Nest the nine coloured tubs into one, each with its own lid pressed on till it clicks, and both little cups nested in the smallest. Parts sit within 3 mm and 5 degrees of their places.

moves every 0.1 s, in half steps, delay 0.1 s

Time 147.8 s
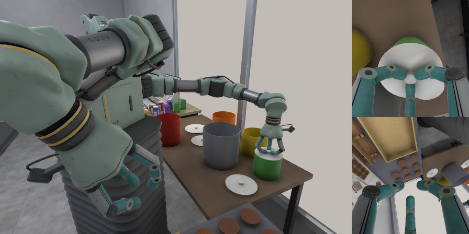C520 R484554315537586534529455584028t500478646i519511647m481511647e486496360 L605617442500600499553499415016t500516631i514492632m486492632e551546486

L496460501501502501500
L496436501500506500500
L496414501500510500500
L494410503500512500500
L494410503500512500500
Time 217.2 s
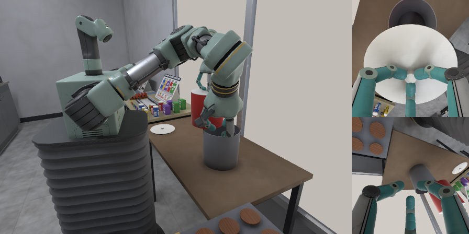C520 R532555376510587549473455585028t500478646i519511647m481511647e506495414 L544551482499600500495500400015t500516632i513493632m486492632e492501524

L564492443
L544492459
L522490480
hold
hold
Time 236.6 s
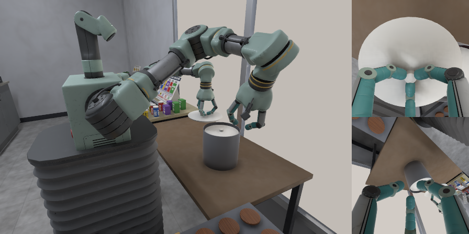C520 R552554388497587550452455575028t500478646i519511647m481511647e518495418 L541588492499600500600501500016t500516632i514492632m486492632e480529527

L569524406i480512482m519512483
L561524413
L554520426
L539514445502500496500
L527508461
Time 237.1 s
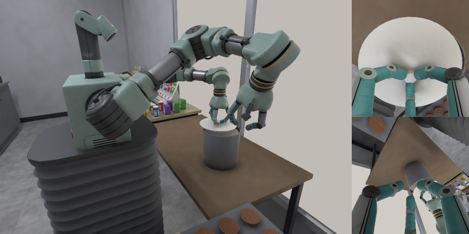C520 R553555388497586550452455575028t500478646i519511647m481511647e518495418 L554593475499600501600501500016t500516632i514492632m486492632e493532509

L514504479
hold
hold
hold
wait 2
L496496501
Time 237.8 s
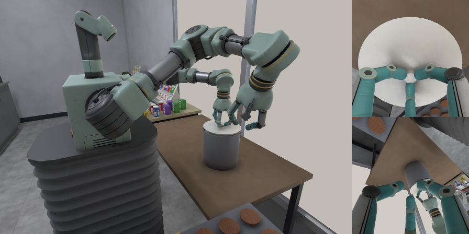C520 R553555388497586550452455575028t500478646i519511647m481511647e518495417 L556594472501600502600499500016t500516632i514492632m486492632e494533506

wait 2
L496498501499500501500
L494502503
L494508503
L496512501
L496514501
L497514500
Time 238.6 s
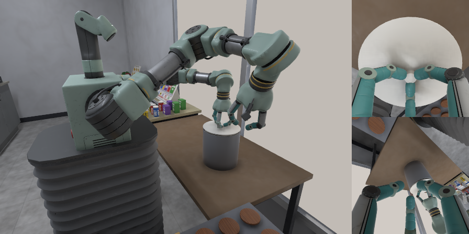C520 R553555388497586550452455575028t500478646i519511647m481511647e518495417 L556596472500600501600500500016t500516632i514492632m486492632e494534506

L497514500
L496518501
L496518501
L496522501
L496524501
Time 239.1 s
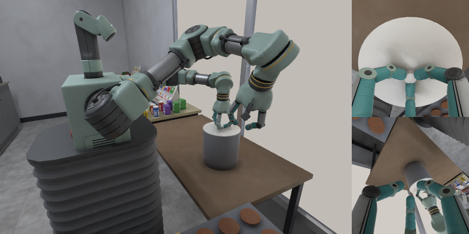C520 R552554388497586550452455575028t500478646i519511647m481511647e518495418 L556597472501600501600499500016t500516631i514492631m486492631e494535506

hold
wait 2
L496512501
L496504501
L496498501
L496494501
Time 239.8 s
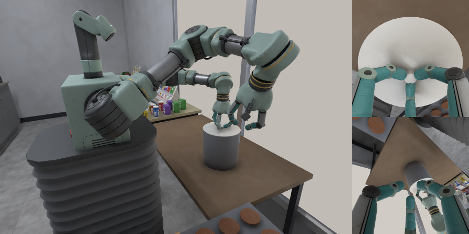C520 R553555388497586550452455575028t500478646i519511647m481511647e518495418 L556597472500600501600500500016t500516631i514492631m486492631e494535506

L496492501
L496490501
Lm520512482
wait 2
L496494501
L497498500t500489492i484509487m516509487
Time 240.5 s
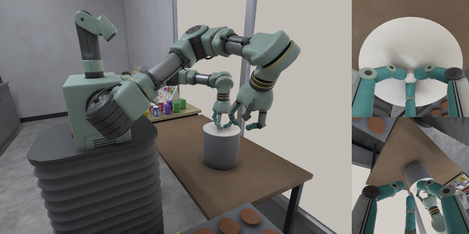C520 R553555388497586550452455575028t500478646i519511647m481511647e518495417 L556597472500600501600500500016t500516632i514492632m486492632e494535506

Lt500496497i494503496m506503496
Lt500501500i501500500m499500500
Lt500502500i502499500m498499500
Lt500504500i503498500m497498500
Lt500504500i503498500m496498500
Lt500506500i505497500m495497500
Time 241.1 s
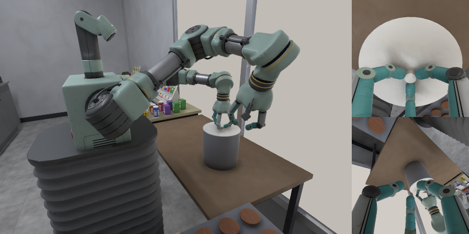C520 R553555388497586550452455575028t500478646i519511647m481511647e518495417 L556597472500600501600500500021t500519632i516491632m484491632e494535506

L496498501
hold
hold
L496494501t500503501i503498501m497498501
L497474500t500507501i506496500m494496500
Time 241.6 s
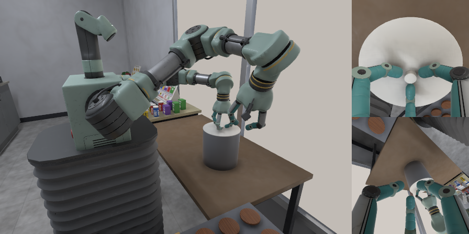C520 R553555388497586550452455575028t500478646i519511647m481511647e518495417 L556597472500600501600500500032t500524632i521488632m479488632e494535506

L494450500
L486424499
L472410502i502499500m498499500
L446408504
L423416506
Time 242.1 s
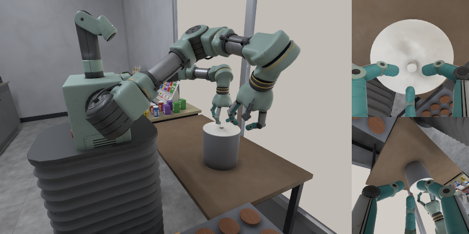C520 R553555388497586550452455575028t500478646i519511647m481511647e518495417 L554585472500600501600500500045t500531633i526485632m474485632e492525509

L406422508
L401428508e452462561
L406434508e457472554
L419444507e463476543
L439456505
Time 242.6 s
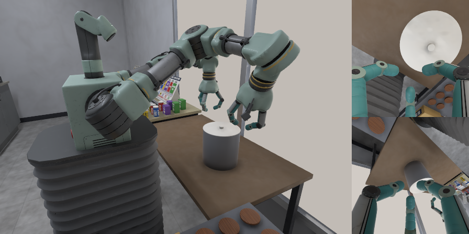C520 R552554388497586550452455575028t500478646i519511647m481511647e518495417 L535569474501600501600499500045t500531633i527485632m473485632e482517521

L457470501
L476482501
hold
hold
hold
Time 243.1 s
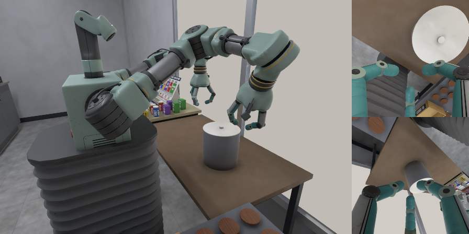C520 R553555388497586550452455575028t500478646i519511647m481511647e518495417 L529565474500600501600500500045t500531633i527485632m473485632e479514523

hold
hold
hold
L497498497
hold
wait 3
